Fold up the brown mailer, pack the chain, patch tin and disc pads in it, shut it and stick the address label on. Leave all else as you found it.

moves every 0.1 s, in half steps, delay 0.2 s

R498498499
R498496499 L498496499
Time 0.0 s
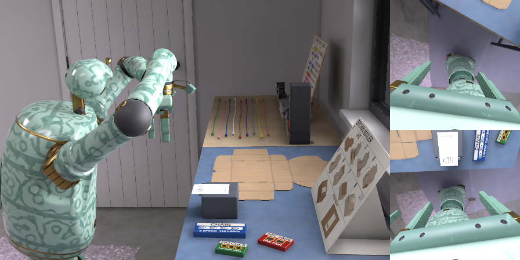C516 R472610620499600500509500400110e457577553 L455628694500600500509500400110e429578762

R497488501e494486500 L496486499e492484497
R496476501e487472500 L496474499e486470497
R494464500501500498500e483462500 L496466501501500498500e484462497
R494456498e482456502 L496460501e482458496
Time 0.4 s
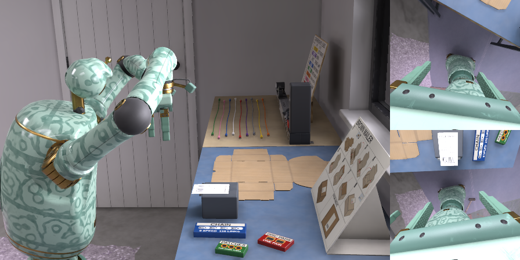C516 R472607620499600500509500400110e456574553 L455625694500600500509500400110e427575762

R498450499e480452504 L498450499e481452493
R498452499e481452506 L498450499e483454494
R498456499e484456505 L497456501e485458495
R498464499e486460504 L498464499e489462496
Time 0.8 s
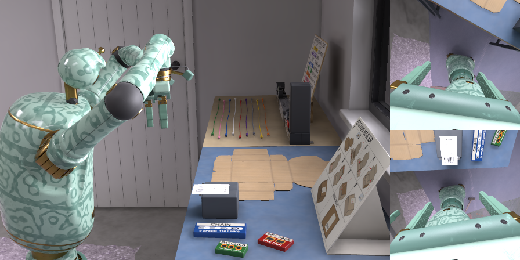C516 R471597620500600500509500400110e451563554 L454615694501600500509500400110e423565760

R500466500e489462502 L498466499e489462496
R500462500e488458504 L500462500e489460496
R497458501e485454506 L500458500e487456495
R497460501e486456504 L498458499e489458496
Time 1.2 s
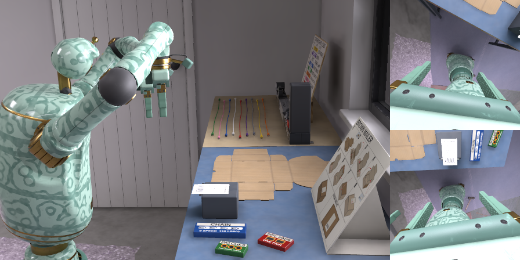C516 R471589620500600500509500400110e448554554 L454607694501600500509500400110e421556759

R500458500e486456504 L498458499e489458496
R501460498e488458504 L500460500e489458496
R500458500e488458504 L500460500e489458496
R500460500e488458504 L500462500e491460497
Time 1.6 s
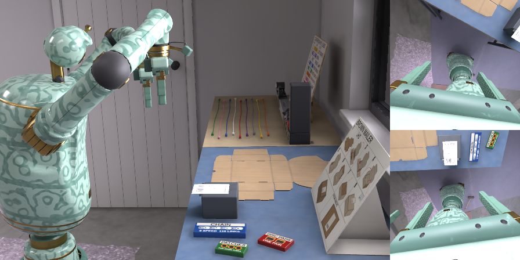C516 R471580620500600500509500400110e445545555 L454598694501600500509500400110e418546758

R500460500e488456504 L500460500e491458497
R500460500e488456504 L500458500e489456496
R498460499e488458504 L500460500e491458497
R500462500e490460503 L500462500e492462497
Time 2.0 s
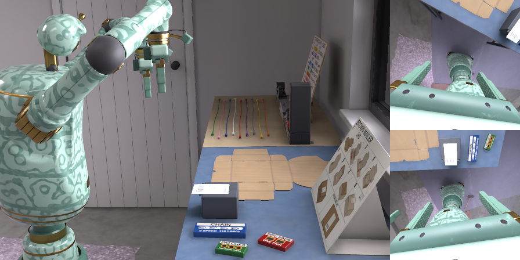C516 R472571620500600500509500400110e443535556 L454589694501600500509500400110e416537757

R500460500e490458505 L500458500e491458497
R500460500e490458505 L500460500e491458497
R500462500e492458506 L498462499e492460497
R500464500e492458506 L500464500e493460496
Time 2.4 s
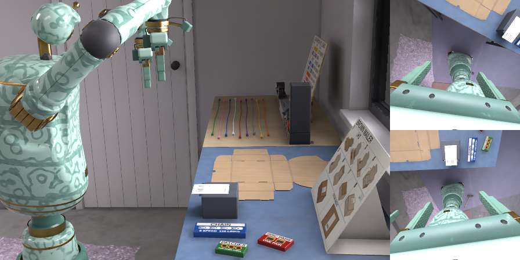C516 R472562620500600500509500400110e440526557 L454581694501600500509500400110e415528756

R500468500e494462504 L500468500e495462496
R500476500e497470501 L500476500e496468499
R502488501500500500500e499480502 Le498480499
L500496500499500502500
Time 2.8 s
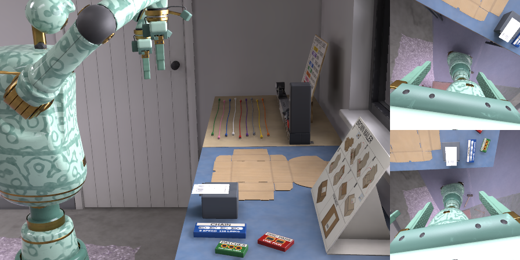C516 R472556620500600500509500400110e439518558 L455574694501600500509500400110e414520755

hold
hold
R498496499500500500500
hold
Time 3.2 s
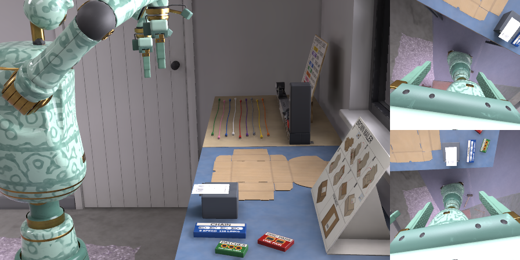C516 R472556620500600500509500400110e439517558 L455574694500600500509500400110e414519755

hold
B502502499
B504505498
B507508497
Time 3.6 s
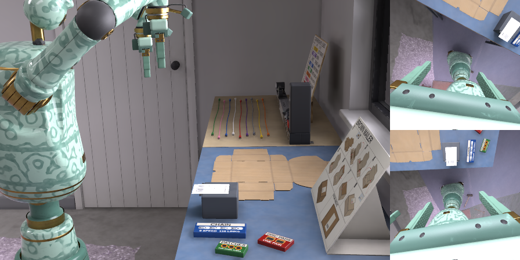C516 R472556620499600500509500400110e439517558 L455574694500600500509500400110e414519755

B509511496
B511513495
B514515494
B516518493
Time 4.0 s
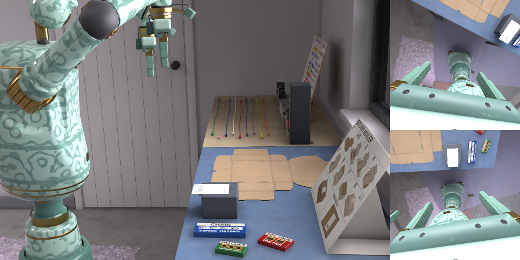C516 R476556624499600500507500400110e442517562 L459574698500600500508500400110e419519759

B517520492
B519522492
B522524491
B523526490
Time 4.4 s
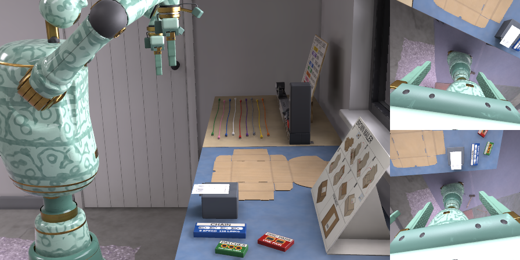C516 R482556630499600500505500400110e446517570 L467574705500600500506500400110e428519767

L502500501 B524528490
B526529489
B527530488
B527531488
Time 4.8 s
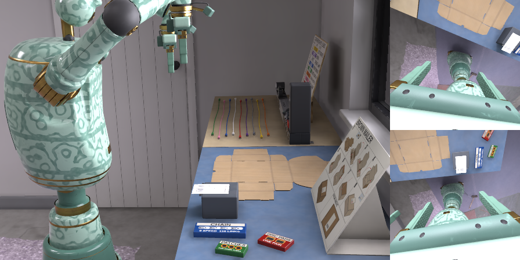C516 R491555639499600500502500400110e454517580 L478574714500600500502500400110e442519778

B528532488
B529532488
B529533487
B529533487
